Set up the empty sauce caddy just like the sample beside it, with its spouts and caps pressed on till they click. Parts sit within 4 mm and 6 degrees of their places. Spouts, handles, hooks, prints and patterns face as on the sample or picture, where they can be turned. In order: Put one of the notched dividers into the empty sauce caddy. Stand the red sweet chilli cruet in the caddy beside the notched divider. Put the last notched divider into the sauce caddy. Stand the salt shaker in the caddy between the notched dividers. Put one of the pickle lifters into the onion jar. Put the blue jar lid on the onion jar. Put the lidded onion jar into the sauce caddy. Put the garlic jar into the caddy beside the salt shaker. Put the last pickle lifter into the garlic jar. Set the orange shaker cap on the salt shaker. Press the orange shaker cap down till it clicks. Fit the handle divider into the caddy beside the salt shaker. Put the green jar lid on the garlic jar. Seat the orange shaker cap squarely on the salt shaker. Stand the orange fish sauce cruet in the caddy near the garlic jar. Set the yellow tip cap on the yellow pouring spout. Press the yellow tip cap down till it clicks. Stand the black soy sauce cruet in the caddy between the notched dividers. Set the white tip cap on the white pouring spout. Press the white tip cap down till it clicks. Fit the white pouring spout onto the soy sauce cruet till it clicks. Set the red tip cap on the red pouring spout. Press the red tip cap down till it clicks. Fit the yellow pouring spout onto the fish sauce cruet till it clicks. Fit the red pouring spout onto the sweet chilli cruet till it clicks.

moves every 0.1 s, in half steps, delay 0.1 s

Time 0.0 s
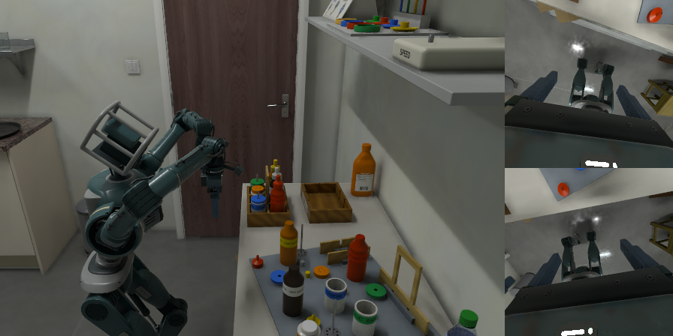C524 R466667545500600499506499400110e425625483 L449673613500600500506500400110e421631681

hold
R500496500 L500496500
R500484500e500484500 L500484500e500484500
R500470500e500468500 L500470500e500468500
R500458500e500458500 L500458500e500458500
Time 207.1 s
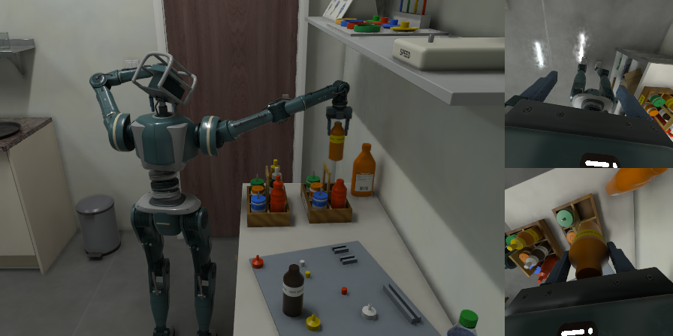C524 R595657694500600499599500488066e525618669 L379644759500600500599500486110e307603745

R497550557502516499500e509514511
R499570527e509526485
R499586506e512536470
R499596496501502502500e510542468
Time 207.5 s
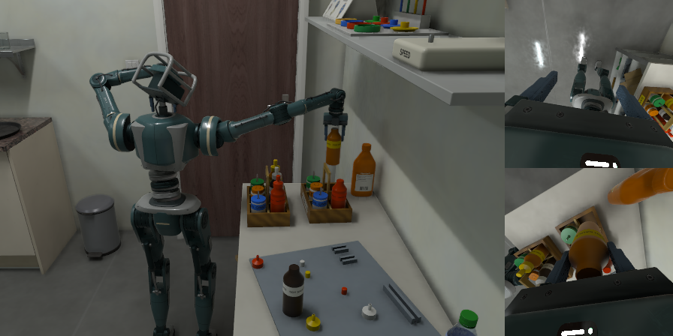C524 R594672702501600500598499481066e527624667 L379644759500600500599500486110e307603745

R500596497
R499590498
R499574498
R499550498
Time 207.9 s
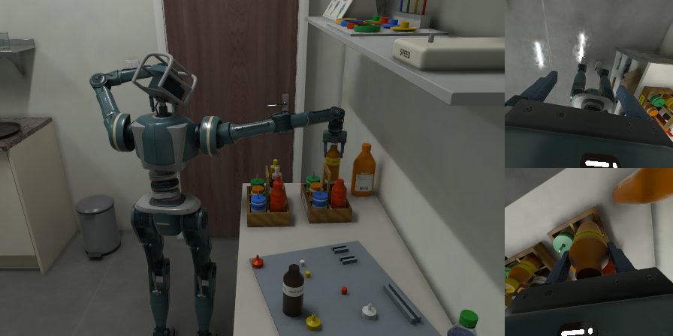C524 R594692702500600500598500481066e529632664 L379644759500600500599500486110e307603745

R499524498
R497506500
hold
hold
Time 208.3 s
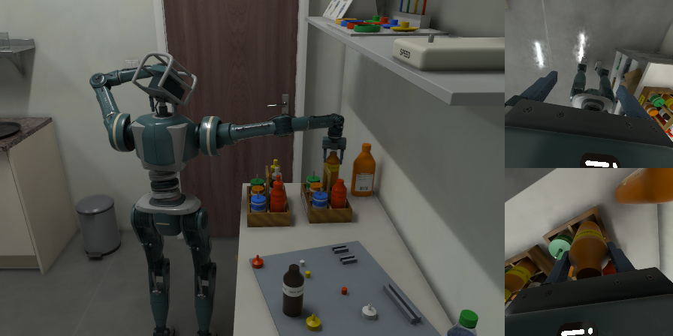C524 R594697702500600500598500481066e529633663 L379644759500600500599500486110e307603745

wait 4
R499494498
hold
R499492498
R499492498
hold
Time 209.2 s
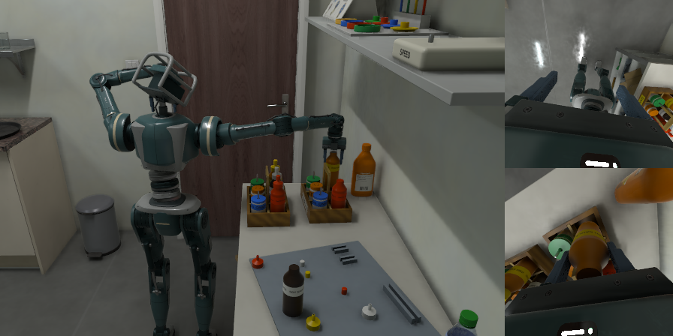C524 R594696701500600500598500481066e529633663 L379644759500600500599500486110e307603745

hold
R496506501
R495518504498500501500
R495530504
R498536501
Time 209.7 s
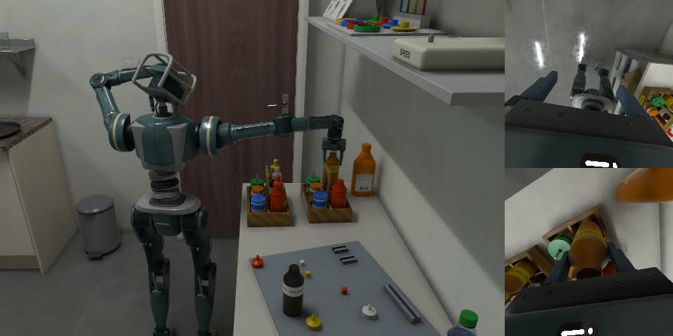C524 R594700702499600500598501481066e530635664 L379644759500600500599500486110e307603745

R499540498
R500542500
R498536501
R497526500
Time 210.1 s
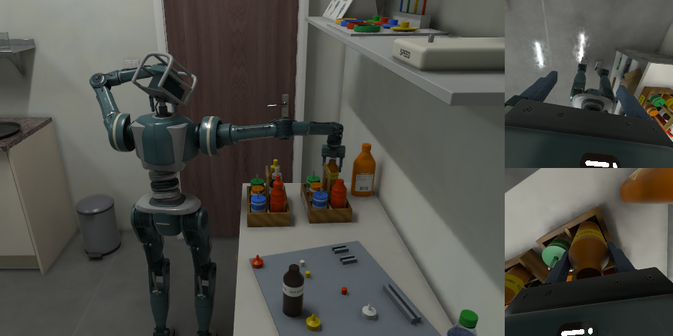C524 R594710702499600499598501481066e530638665 L379644759500600500599500486110e307603745

R497514500
R498506501
hold
hold
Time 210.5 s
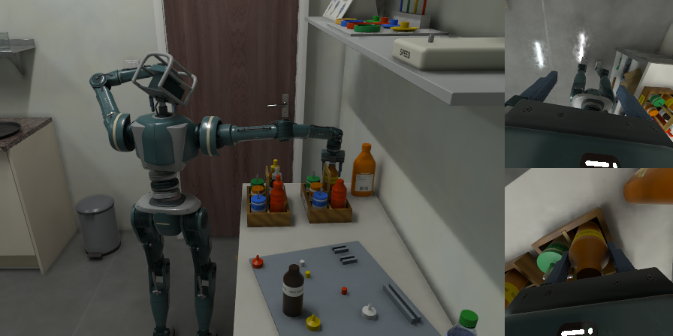C524 R594713702499600499598501481066e531640665 L379644759500600500599500486110e307603745

hold
R499500498500500500510
R499500498500500500508
hold
R500502500
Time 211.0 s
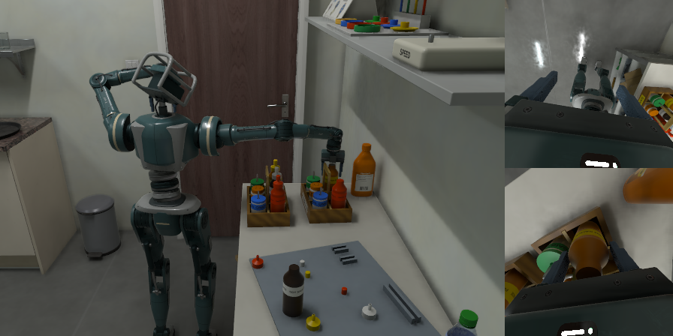C524 R594713702499600500598501481074e531639665 L379644759500600500599500486110e307603745

R500494500
R500480500
R500454500
R497424500e494468492
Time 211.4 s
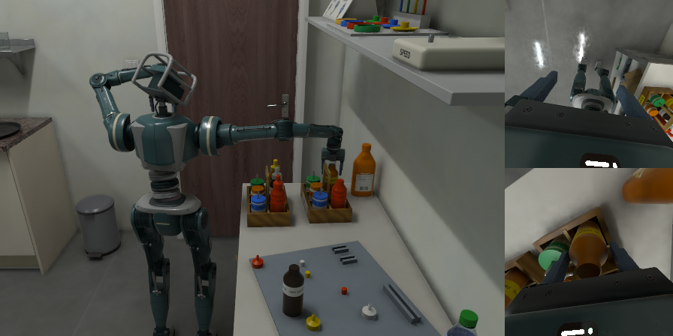C524 R594710702499600499598501481074e530639665 L379644759500600500599500486110e307603745

R497406500e492462494
R497400500
R499416498
R500442500
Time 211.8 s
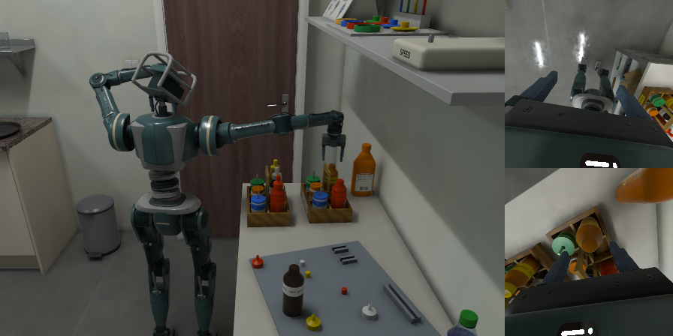C524 R593689702499600500598501481074e529631664 L379644759500600500599500486110e307603745

R500468500
hold
hold
hold
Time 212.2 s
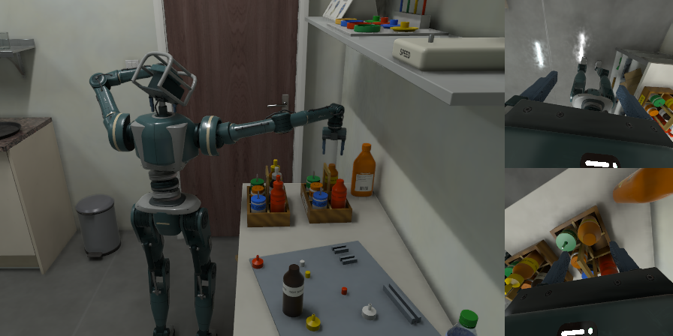C524 R594685702499600499598501481074e529630664 L379644759500600500599500486110e307603745

hold
hold
R501502502
hold
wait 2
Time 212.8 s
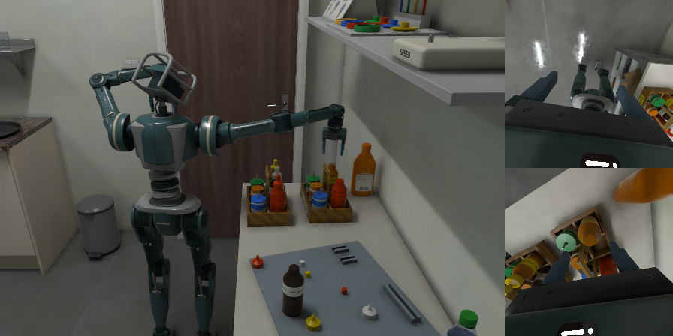C524 R594685702499600500598501481074e529630664 L379644759500600500599500486110e307603745

hold
B498499495
B496497485
R502500499 B493495474
B490493465
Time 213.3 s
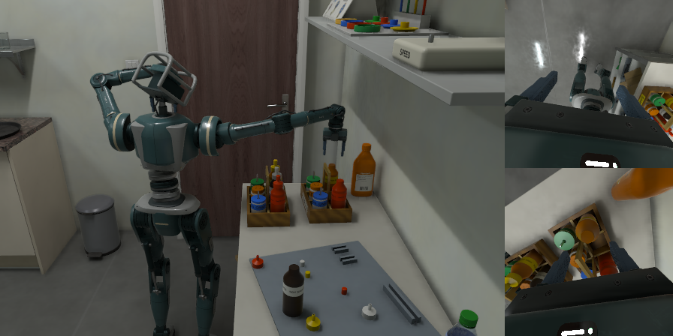C524 R595685695499600499598501478074e529630657 L382644758500600500599500483110e311603746

B486492456
B484490447
B482489439
B480488433
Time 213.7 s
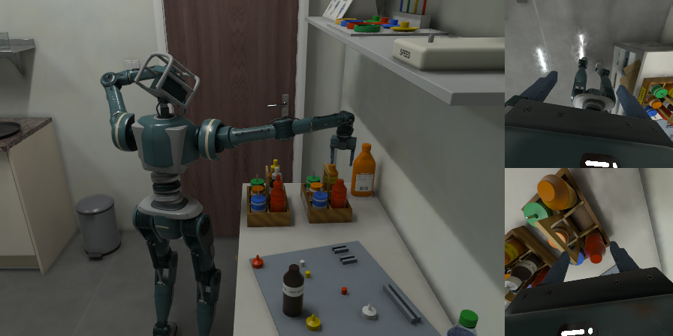C524 R599685666499600500594501467074e529630638 L395644754500600500596500472110e321603750

B478487427
B477486423
B476486421
B476486420
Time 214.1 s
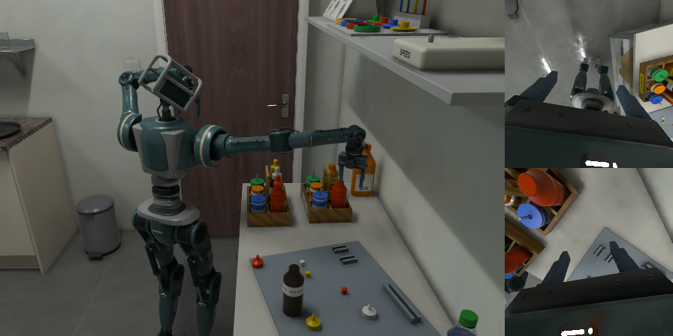C524 R597685613499600500585501447074e523630601 L416644742500600500588500452110e343603754

B476486420
B476486421
B477487424
B479488428
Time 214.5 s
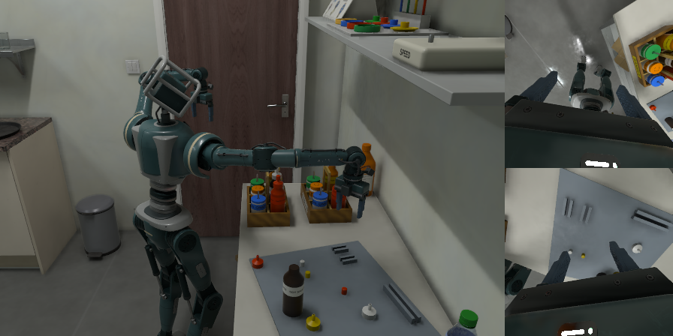C524 R578685548499600500568501426074e500630552 L438644721499600500572500430110e374603752

B481489434
B483489441
B485490449
B487492457
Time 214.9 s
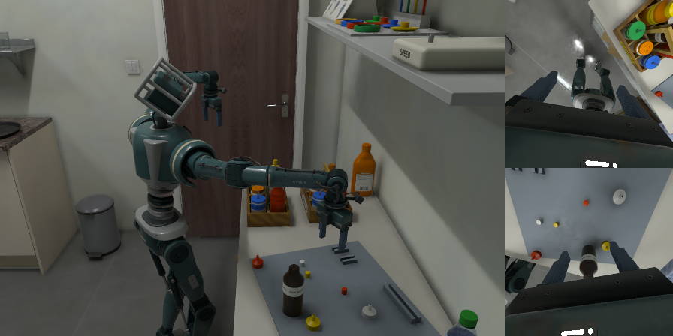C524 R554685507499600501552501415074e480630527 L450644703499600500557500418110e392603746

B490494466
B493496476
B496497487
hold
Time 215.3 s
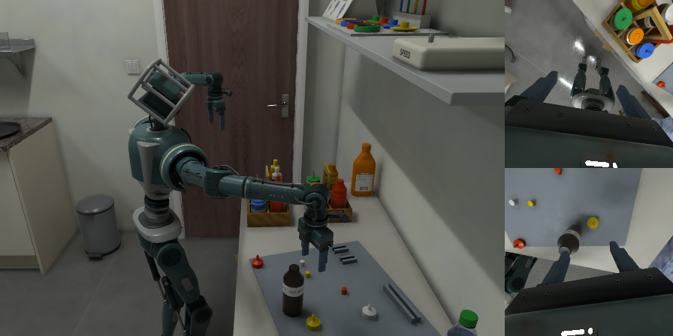C524 R540685489499600501544501410074e470630518 L454644694500600500549500413110e400603743

hold
hold
hold
hold
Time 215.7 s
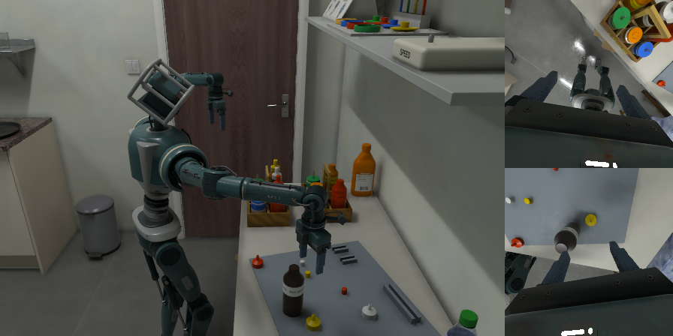C524 R540685489499600500544501410074e471630518 L455644694500600500549500413110e400603743

R502498508
R503498522500502500500
R505512542500510500500
R506532558500518500500
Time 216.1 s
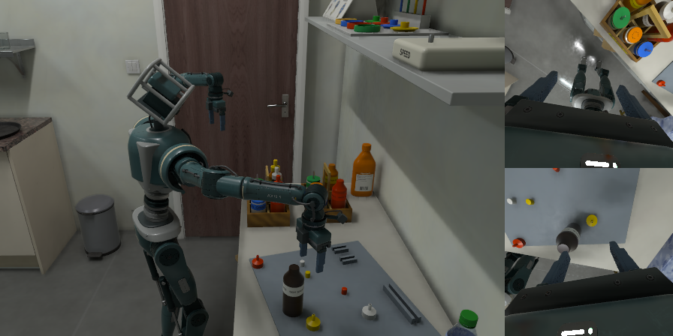C524 R540685492499600500543501410074e469629517 L455644694500600500549500413110e400603743

R508544566500526500500
R510548568500534500462
R510548570500536500500
R510550570500538500500
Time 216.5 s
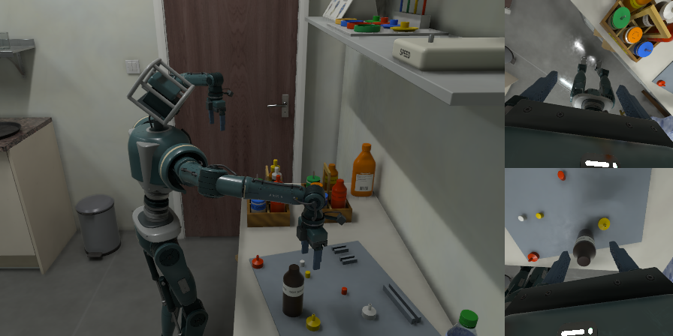C524 R542693504499600500526500404070e468629517 L455644694500600500549500413110e400603743

R510550570502538498500
R510548570502538498500
R508548570500538500500
R510548570500538500500
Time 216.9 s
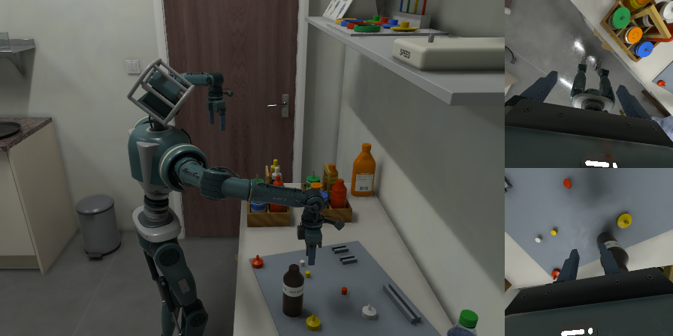C524 R544703520500600500499500400036e470631517 L455644694500600500549500413110e400603743

R510550570500538500500
R510552568500538498500
R510556564500538498500
R510560560500536500500
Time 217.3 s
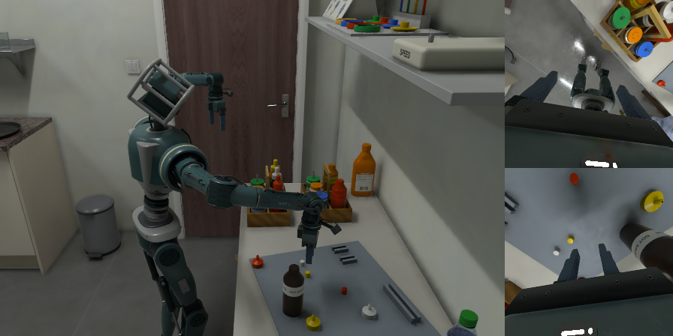C524 R546716536500600500468500405036e476643518 L455644694500600500549500413110e400603743

R508568552500530500500
R507570540500522498500
R505558524502512498500
R502540510
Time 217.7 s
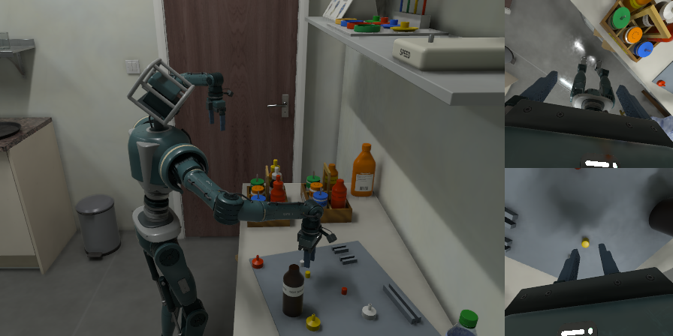C524 R547730547500600500450500414036e479657521 L455644694500600500549500413110e400603743

R500520502500502500500
hold
hold
hold
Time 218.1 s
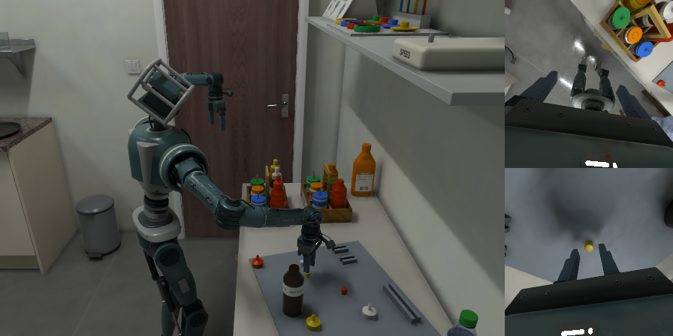C524 R547734547500600500448500414036e479659521 L455644694500600500549500413110e400603743

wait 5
R500498502
hold
hold
hold
R498512502500510502500
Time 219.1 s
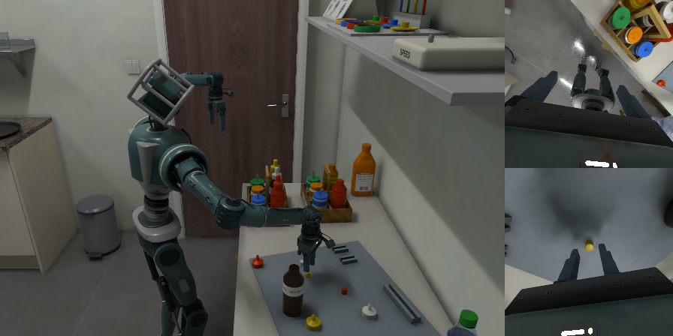C524 R547733548500600500448500414036e479659521 L455644694500600500549500413110e400603743

R494524504502518502500
R496536502502514502500
R498538500
R500530500
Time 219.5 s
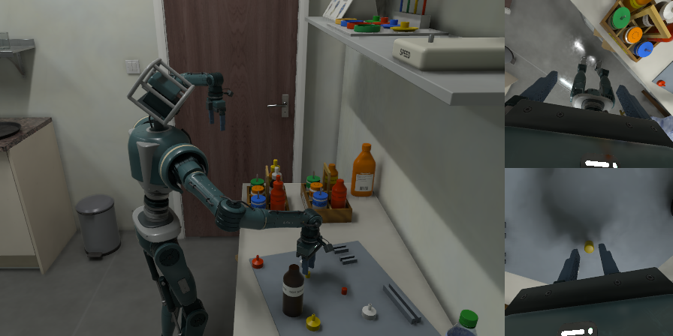C524 R547739548499600501441500419036e480662522 L455644694500600500549500413110e400603743

R500516500
R500506500
hold
hold
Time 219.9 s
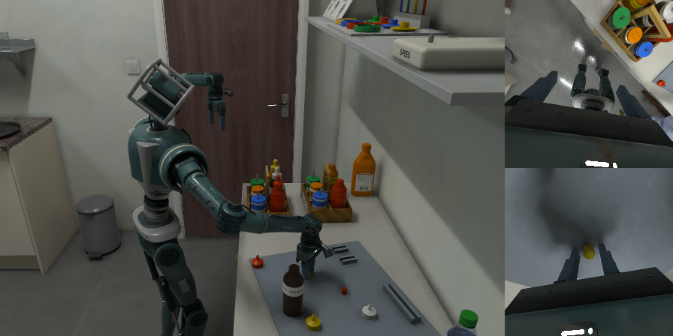C524 R547742548499600501441500419036e480664522 L455644694500600500549500413110e400603743

R500500500500500500464
hold
hold
hold
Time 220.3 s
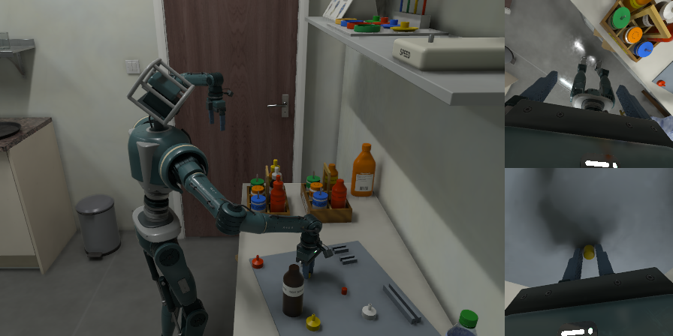C524 R547742548499600501441500419019e480664522 L455644694500600500549500413110e400603743

hold
hold
R500498500
R500486500
R500470500
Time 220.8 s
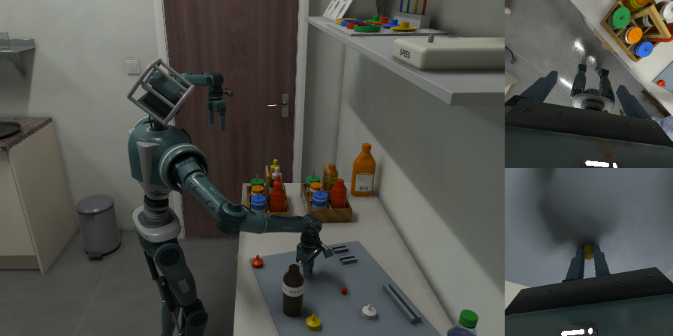C524 R547741548499600501441500419018e480663522 L455644694500600500549500413110e400603743

R500442500
R498418500
R498402502
R498398498
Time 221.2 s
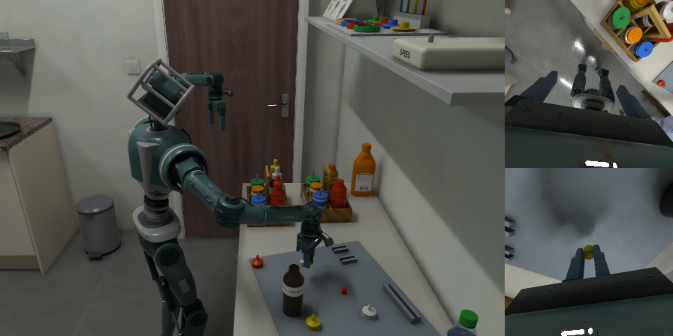C524 R547728548499600501441500419018e479657521 L455644694500600500549500413110e400603743

R497410480500504500500
R497428458500510500500
R498450432500522500500
R497466412500532500500
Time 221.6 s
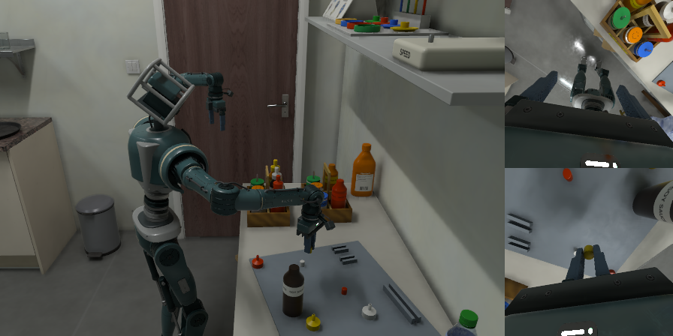C524 R546709539499600501434500425018e475641518 L455644694500600500549500413110e400603743

R497478402500536500500
R496484400500536500500
R496490400500536500500
R496492398500536498500
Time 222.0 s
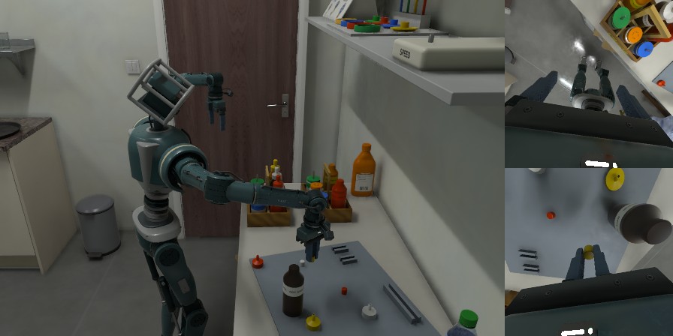C524 R546705521499600501418500442018e472634518 L455644694500600500549500413110e400603743

R496492398498538498500
R498494400498536500500
R499508406498532500500
R499524418500526500500
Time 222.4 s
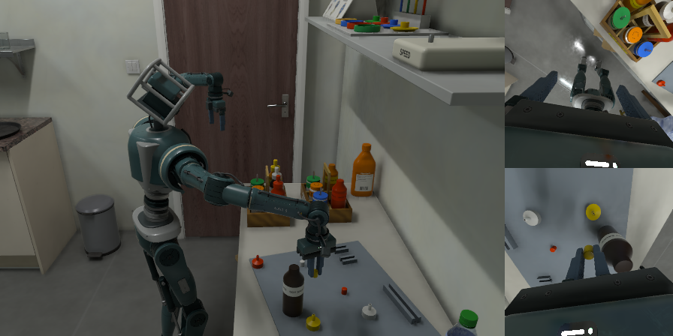C524 R545705496500600501405500469018e473638518 L455644694500600500549500413110e400603743

R498548444500516500500
R499570470
R502582488
R502586496498500500500
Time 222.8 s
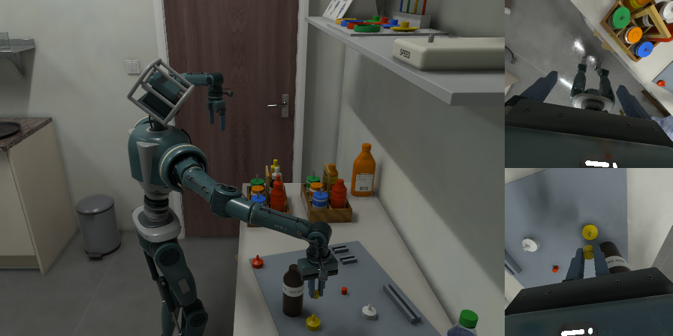C524 R545716488500600501403500476018e476646518 L455644694500600500549500413110e400603743

R502568500
R502544500
R500518500
hold
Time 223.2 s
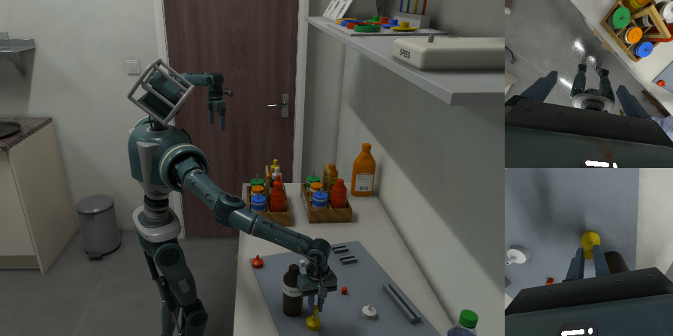C524 R545729488500600500403500476018e479655520 L455644694500600500549500413110e400603743

R500498500
hold
hold
hold
R500500500
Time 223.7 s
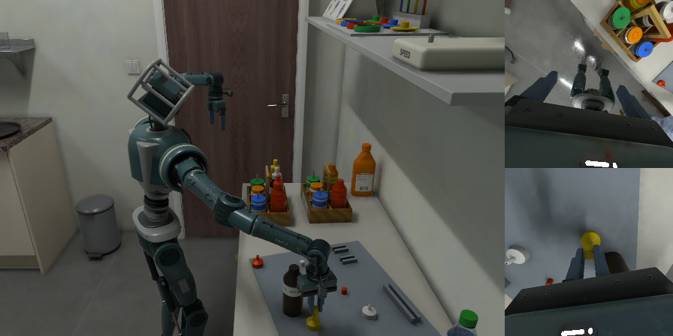C524 R545729488500600500403500476018e479656520 L455644694500600500549500413110e400603743

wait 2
R496508498
R494516496502500502500
R496522496
R500526500
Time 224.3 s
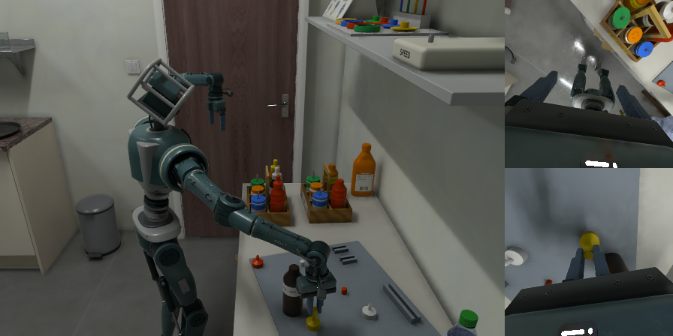C524 R544731488499600501403500476018e480658521 L455644694500600500549500413110e400603743

R500520500
R500512500
hold
hold
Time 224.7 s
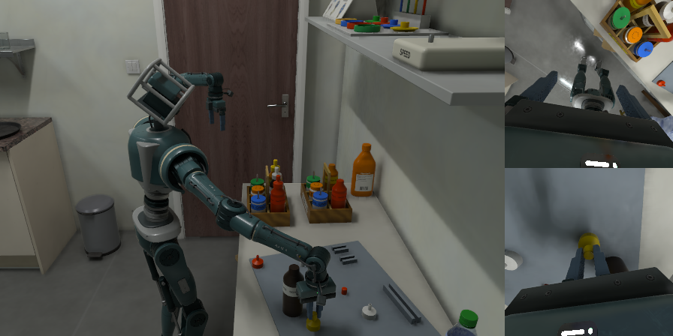C524 R544734488499600501403500476018e480660522 L455644694500600500549500413110e400603743

hold
R500504500500500502510
R500504500500500500507
R500504500500500500500
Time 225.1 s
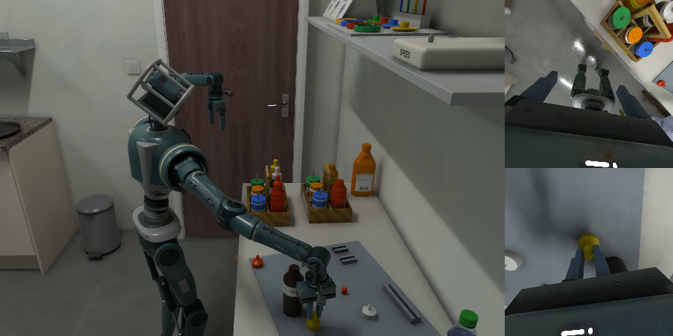C524 R544735488499600501403499476023e480660522 L455644694500600500549500413110e400603743

hold
R500494500
R500484500
R500478500
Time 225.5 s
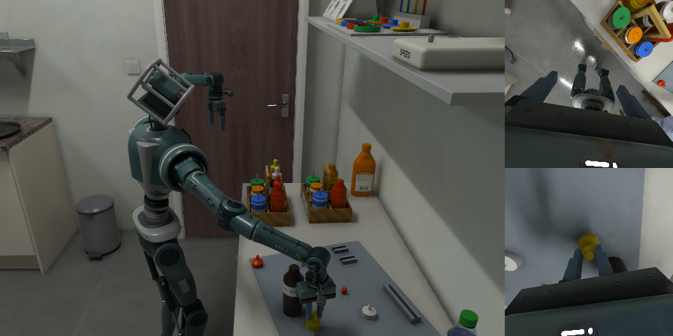C524 R544733488499600501403499476025e480660522 L455644694500600500549500413110e400603743

R500476502
R500482502
hold
hold
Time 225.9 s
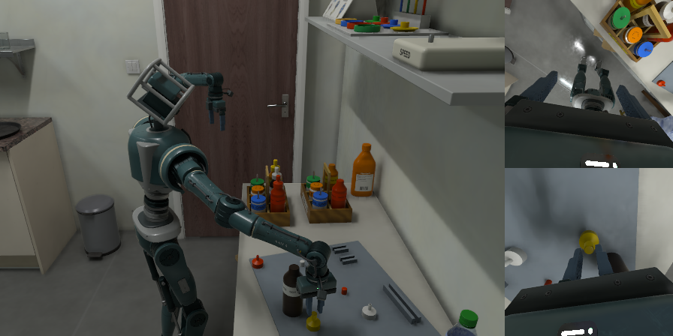C524 R544730488499600501403499476025e479657521 L455644694500600500549500413110e400603743

R500502500500500500475
hold
hold
hold
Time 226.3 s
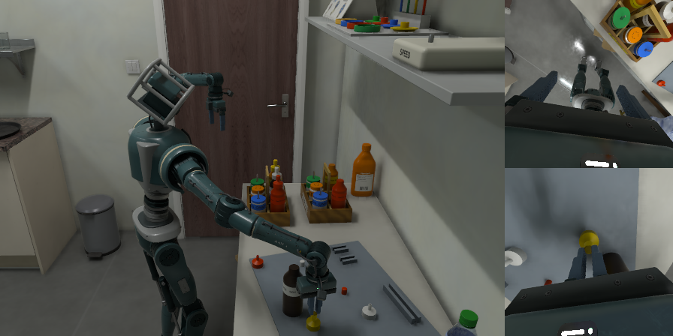C524 R544730488499600501403499476008e479657521 L455644694500600500549500413110e400603743

hold
hold
hold
R498508500
R498518500
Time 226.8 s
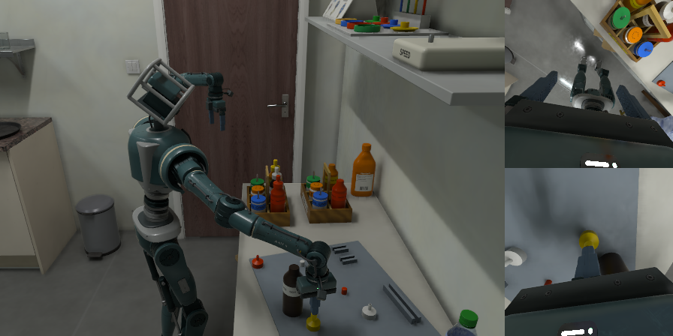C524 R544730488499600501403499476000e479657521 L455644694500600500549500413110e400603743

R498526502500500502500
R498538504
R496546506502498504500
R496552506
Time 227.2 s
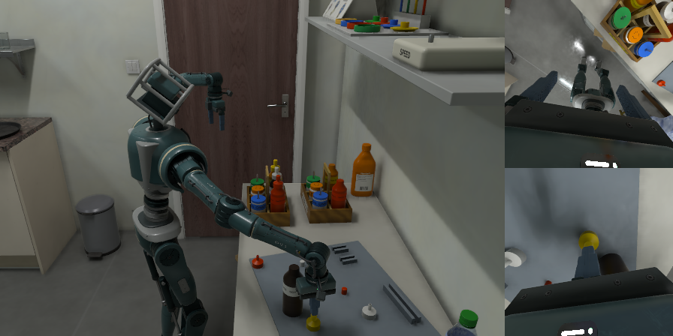C524 R544731488500600500403500476000e480658521 L454644694500600500549500413110e400602743

R496554506
hold
hold
R496540504
R498524502
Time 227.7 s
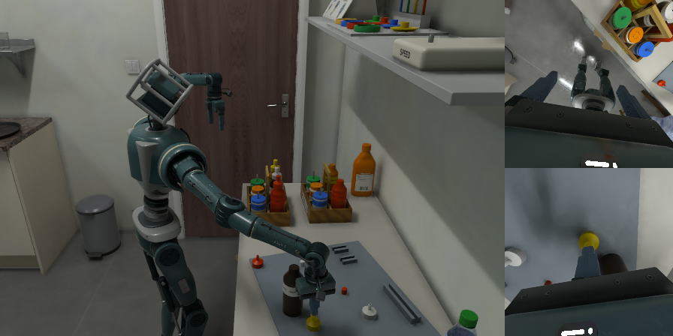C524 R544731488500600500403500476000e480659521 L454645695500600500549500413110e400603743

R500492500500498504500
R500456500500500500500
R500412500
R496388504
